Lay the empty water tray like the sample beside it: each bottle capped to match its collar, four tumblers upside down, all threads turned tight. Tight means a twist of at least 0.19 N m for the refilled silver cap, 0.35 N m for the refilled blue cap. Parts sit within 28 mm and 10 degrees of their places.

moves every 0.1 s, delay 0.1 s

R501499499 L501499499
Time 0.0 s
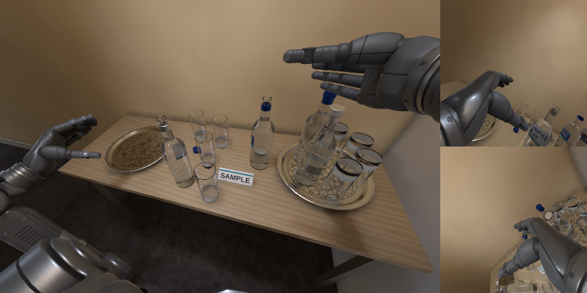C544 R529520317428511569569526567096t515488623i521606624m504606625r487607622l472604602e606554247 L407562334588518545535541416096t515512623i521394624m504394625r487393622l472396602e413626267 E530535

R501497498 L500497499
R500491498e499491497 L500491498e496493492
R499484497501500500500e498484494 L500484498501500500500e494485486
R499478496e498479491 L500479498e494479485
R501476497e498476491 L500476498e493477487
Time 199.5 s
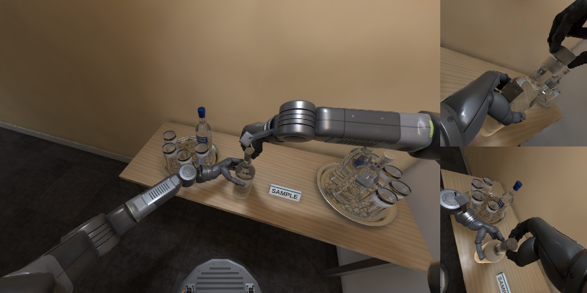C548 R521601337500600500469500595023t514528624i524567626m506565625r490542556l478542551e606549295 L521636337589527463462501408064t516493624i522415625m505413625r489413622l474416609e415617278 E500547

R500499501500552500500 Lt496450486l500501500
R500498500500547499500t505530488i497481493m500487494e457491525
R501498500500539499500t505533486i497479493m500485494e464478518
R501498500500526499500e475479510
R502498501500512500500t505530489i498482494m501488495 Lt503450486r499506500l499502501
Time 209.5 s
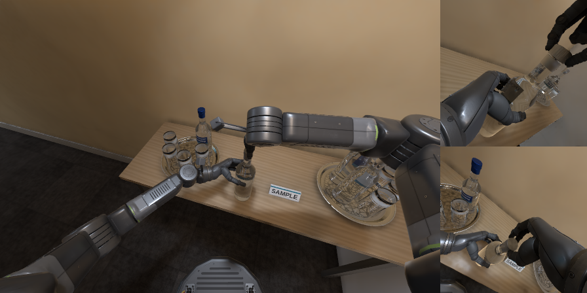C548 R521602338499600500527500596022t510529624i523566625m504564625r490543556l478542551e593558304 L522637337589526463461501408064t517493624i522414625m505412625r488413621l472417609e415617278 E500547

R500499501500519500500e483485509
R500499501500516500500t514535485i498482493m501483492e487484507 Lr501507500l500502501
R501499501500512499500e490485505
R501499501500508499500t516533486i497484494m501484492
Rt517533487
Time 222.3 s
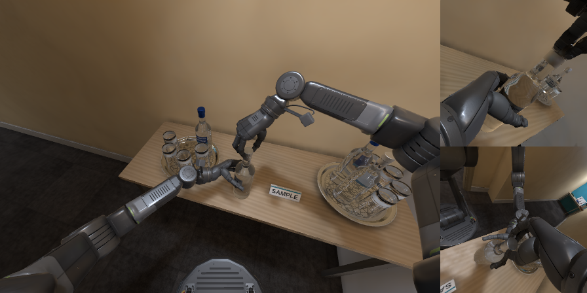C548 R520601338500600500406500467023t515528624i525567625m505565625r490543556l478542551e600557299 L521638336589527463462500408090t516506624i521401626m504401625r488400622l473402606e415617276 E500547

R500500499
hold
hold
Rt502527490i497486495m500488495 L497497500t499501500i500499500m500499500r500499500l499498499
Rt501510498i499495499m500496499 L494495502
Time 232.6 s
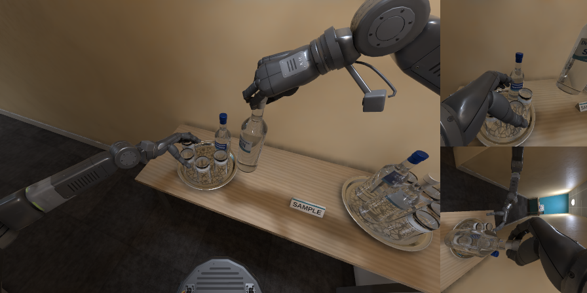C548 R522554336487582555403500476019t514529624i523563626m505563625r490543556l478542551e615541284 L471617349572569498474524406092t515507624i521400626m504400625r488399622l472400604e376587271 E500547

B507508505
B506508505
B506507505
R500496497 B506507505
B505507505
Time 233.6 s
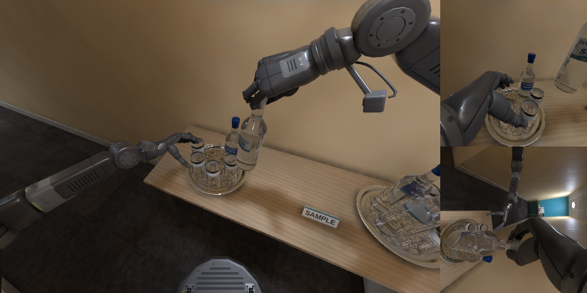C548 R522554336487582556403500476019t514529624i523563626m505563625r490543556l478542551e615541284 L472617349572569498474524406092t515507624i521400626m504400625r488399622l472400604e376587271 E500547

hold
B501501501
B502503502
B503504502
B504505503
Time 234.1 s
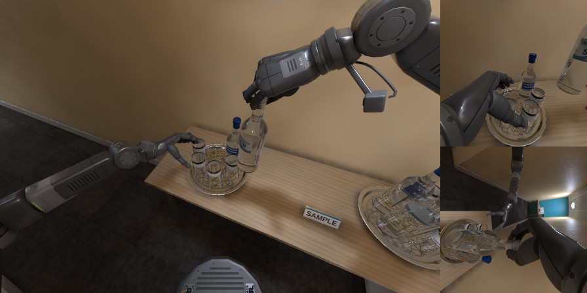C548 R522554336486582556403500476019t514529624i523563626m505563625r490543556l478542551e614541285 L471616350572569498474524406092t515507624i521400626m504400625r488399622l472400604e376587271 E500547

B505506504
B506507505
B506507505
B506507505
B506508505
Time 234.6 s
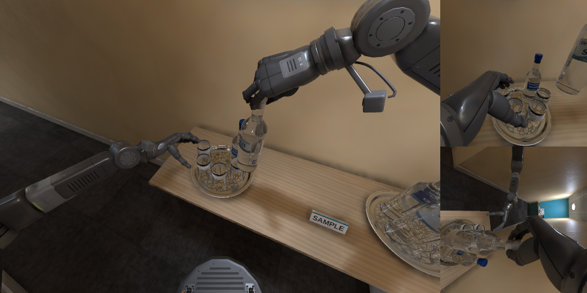C548 R522554336487582555403500476019t514529624i523563626m505563625r490543556l478542551e615541284 L472617349572569498474524406092t515507624i521400626m504400625r488399622l472400604e376587271 E500547

B507508505
B506507505
B506507504
B505507504
B504506504
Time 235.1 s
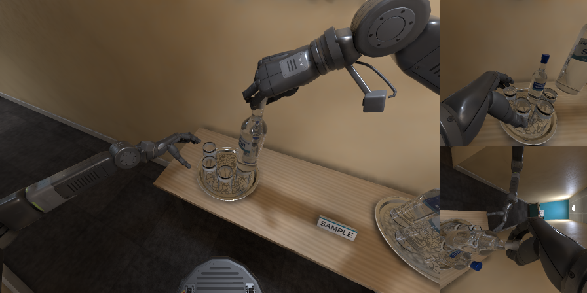C548 R522554336487582556403500476019t514529624i523563626m505563625r490543556l478542551e615541284 L471617349572569498474524406092t515507624i521400626m504400625r488399622l472400604e376587271 E500547

B504504503
B503503502
B502502502
hold
B500501500
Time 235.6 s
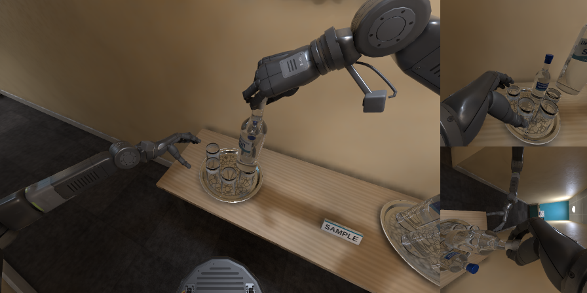C548 R522554336487582556403500476019t514529624i523563626m505563625r490543556l478542551e615541284 L472617349572569498474524406092t515507624i521400626m504400625r488399622l472400604e376587271 E500547

B501502500
B502503502
B503504503
B504505503
B505506504
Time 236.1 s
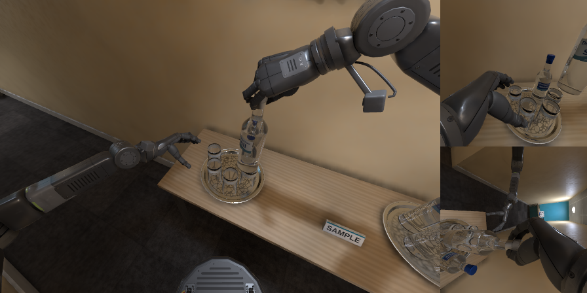C548 R522554336487582556403500476019t514529624i523563626m505563625r490543556l478542551e615541285 L471617350572569498474524406092t515507624i521400626m504400625r488399622l472400604e376587271 E500547

B506507505
B506507505
B506507505
B507508505
B507508505
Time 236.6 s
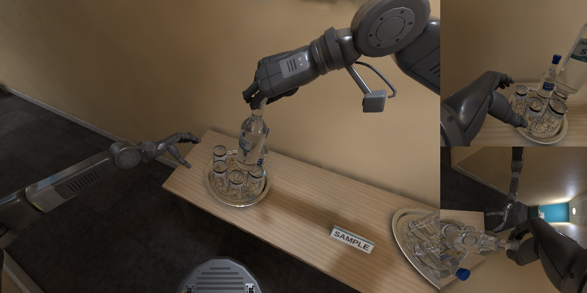C548 R522554336487582556403500476019t514529624i523563626m505563625r490543556l478542551e615541284 L471617349572569498474524406092t515507624i521400626m504400625r488399622l472400604e376587271 E500547

B506507505
B505507505
B505506504
B505505503
B504504503
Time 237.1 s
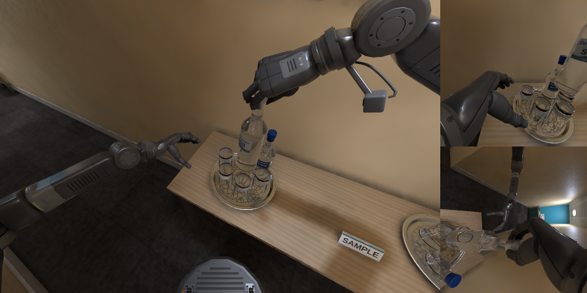C548 R522554336487582556403500476019t514529624i523563626m505563625r490543556l478542551e615541284 L472616349572569498474524406092t515507624i521400626m504400625r488399622l472400604e376587271 E500547

B502504502
hold
B501501501
B502501502
B503503502
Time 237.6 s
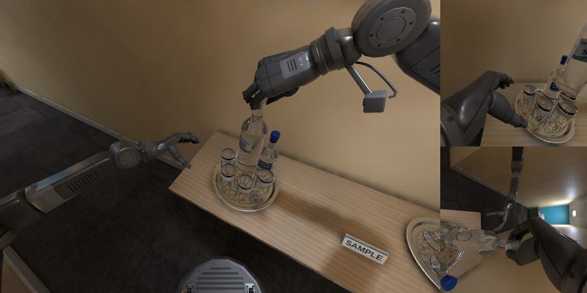C548 R522554336487582556403500476019t514529624i523563626m505563625r490543556l478542551e615541285 L472616349572569498474524406092t515507624i521400626m504400625r488399622l472400604e376587271 E500547

B504505503
B505507504
B505507504
B504505503
hold
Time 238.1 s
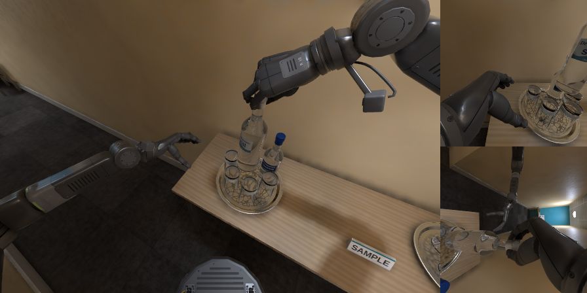C548 R522554336487582555403500476019t514529624i523563626m505563625r490543556l478542551e615541284 L472617349572569498474524406092t515507624i521400626m504400625r488399622l472400604e377587271 E500547

hold
hold
R502496497
hold
hold
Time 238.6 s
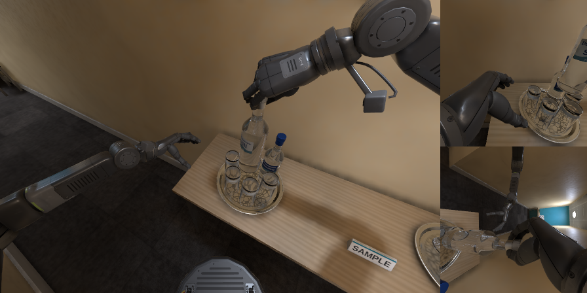C548 R521554336486582556403500476019t514529624i523563626m505563625r490543556l478542551e614541285 L471616349572569498474524406092t515507624i521400626m504400625r488399622l472400604e375587271 E500547

hold
hold
hold
hold
hold
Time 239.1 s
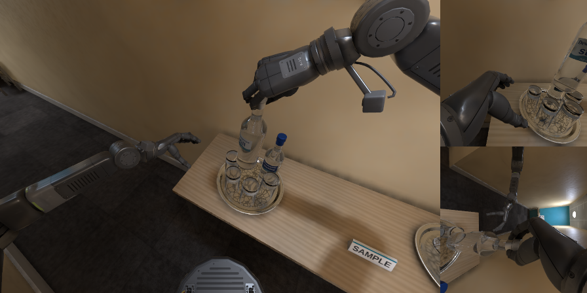C548 R521554336487582556403500476019t514529624i523563626m505563625r490543556l478542551e614541285 L472617349572569498474524406092t515507624i521400626m504400625r488399622l472400604e376587271 E500547

hold
hold
hold
hold
hold
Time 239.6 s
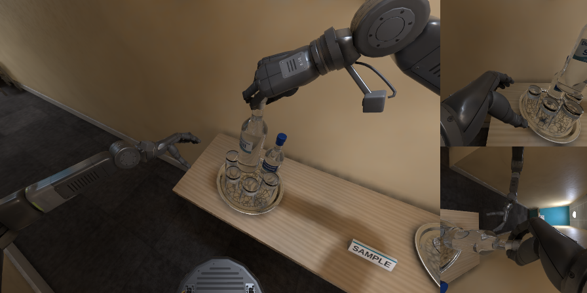C548 R522554336487582556403500476019t514529624i523563626m505563625r490543556l478542551e614541285 L471617349572569498474524406092t515507624i521400626m504400625r488399622l472400604e376587271 E500547

hold
hold
R502496503500497500500
R505496510500494500500
R510496522499490500500
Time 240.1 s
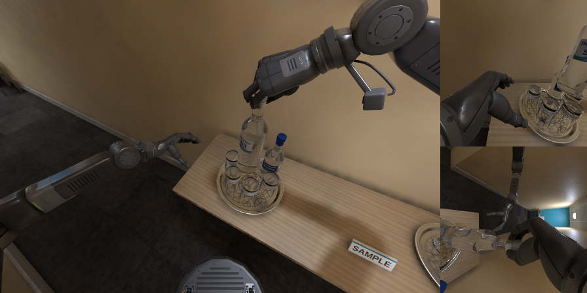C548 R522554338485582555404500474019t514529624i523563626m505563625r490543556l478542551e614541285 L472616349572569498474524406092t515507624i521400626m504400625r488399622l472400604e376587271 E500547

R513498532499486499500
R515503539499485499500
R516509541498485499500
R517513540499485500500e478506520
R516514537499487500500e476504519
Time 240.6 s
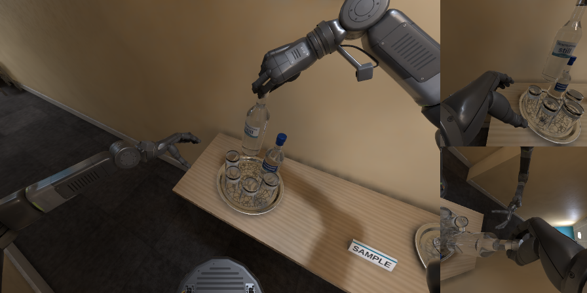C548 R529558357472584546413499450019t513529624i523563626m505563625r490543556l478542550e607546293 L471617349572569498474524406092t515507624i521400626m504400625r488399622l472400604e376587271 E500547

R512511526500491499500e479502516
R507505516500494499500e483500512
R504500506e491499506
Re496498503
R500494497501500500500
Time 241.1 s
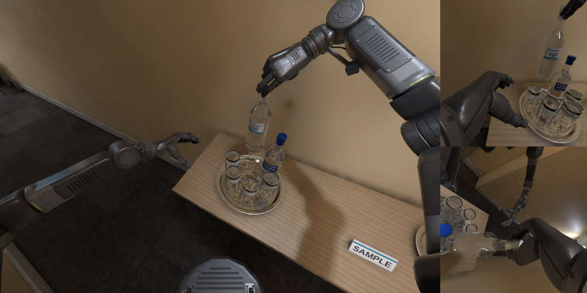C548 R534564368467585541420499439019t513529624i523563626m505563625r490543556l478542550e597548300 L472616349572569498474524406092t515507624i521400626m504400625r488399622l472400604e376587270 E500547

hold
hold
R501499498
R501504498
R501512498
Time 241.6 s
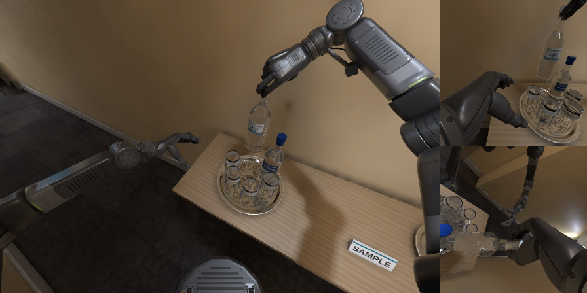C548 R534565368467585541420499439019t513529624i523563626m505563625r490543556l478542550e598548301 L471617349572569498474524406092t515507624i521400626m504400625r488399622l472400604e376587271 E500547

R500519498
R500526498e504513497
R500529498e504513497
R500530497e503514498
R500530497t503530488i497481493m501485493e503515497
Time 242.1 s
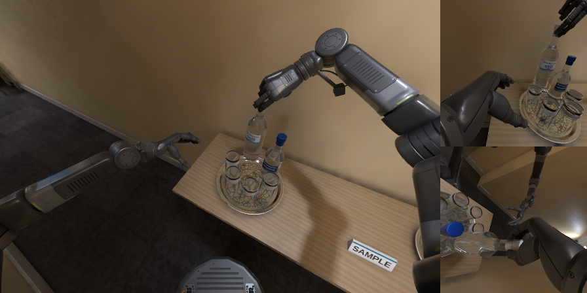C548 R534580368467585541420499439019t513529624i523563626m505563625r490543556l478542550e599554299 L471617349572569498474524406092t515507624i521400626m504400625r488399622l472400604e376587271 E500547

R501530497e502514498
R501530498e502514496
R500529498e500513498
R500527498e499515498
R500520498t502531487m499486493e499510499
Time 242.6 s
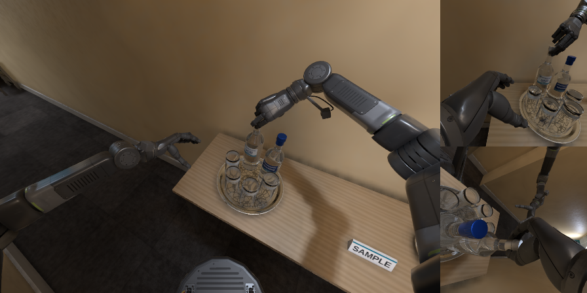C548 R534599368467585541420499439019t515529624i522563626m507563626r490543556l478542550e601563297 L471617349572569498474524406092t515507624i521400626m504400625r488399622l472400604e376587271 E500547

R500514498
R500507498
R500501498
R500497498
hold
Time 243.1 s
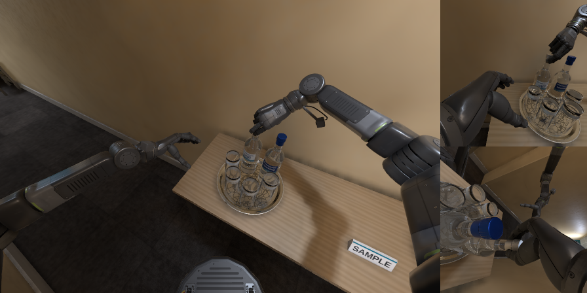C548 R533606368467585542420499439019t515529624i522563626m507564625r490543556l478542550e600567297 L471616349572569498474524406092t515507624i521400626m504400625r488399622l472400604e376587271 E500547

hold
R500500498t500516495i499491497m499493497 L499498498501500502500
Rt501500500i500499500m500499500 L498496497502501505500
Rt500499500i500501500m500501500 L496493495503502510500
Rt500499500i500502500m501502500 L494491494504502514500
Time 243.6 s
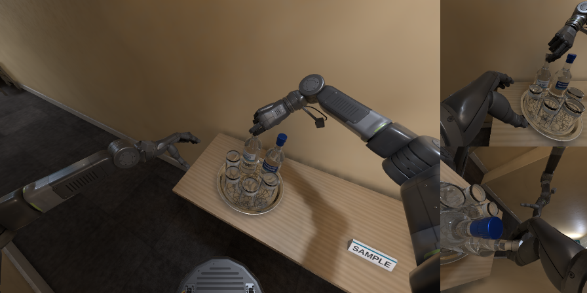C548 R533606368467585542420499439022t515526625i523563626m507564626r490543556l478542550e600567297 L471616349569573499472524407092t515507624i521400626m504400625r488399622l472400604e376586271 E500547

Rt500500499i500503500m500502500 L493490494505502516500
R501499499t500499500i500503500m500503500 L493490494506502517500
R501497499t501494500i500508500m500508500r500499504l500499503 L493490494506502517500
R500492499t501489500i500512500m500512500 L493491493506502517500
R500483499t500487500i501514500m499514500r500498507l501498506 L493491493505502517500
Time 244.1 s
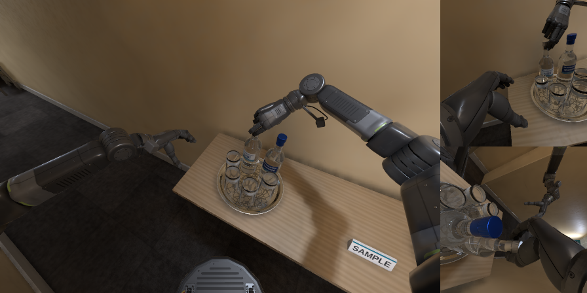C548 R534605368467585542420499439033t515522624i523570626m507571626r490542558l478541552e600567297 L466612346544590505462524411092t515507624i521400626m504400625r488399622l472400604e374581273 E500547

R500474499t500491500r500499504l500499503 L493491493505502517500
R502467498r500500504 L493492493506502517500
R505465496t500499500r500500502l500500502e504483500 L494493493506502517500
R515469492500502500500r500500502e512484493 L494495495505502517500
R525474488501504500500r500500502 L493497496505503517500
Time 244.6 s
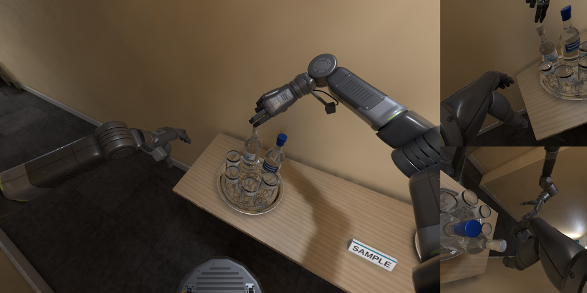C548 R535590367467585542420499440056t515511624i523582626m506583626r490541564l478540557e601561298 L461609344514598514452519414092t515507624i521400626m504400625r488399622l472400604e374577276 E500547

R535478483501506501500r500500502l500500502 L493499497505503517500
R541481480501506501500 L494500497506502517500
R544483479501506500500 L494501497506502517500
R544485479501506500500l501500501e527493468 L493501497505502517500
R544491481501507501500e525493467 L493502498505502517500
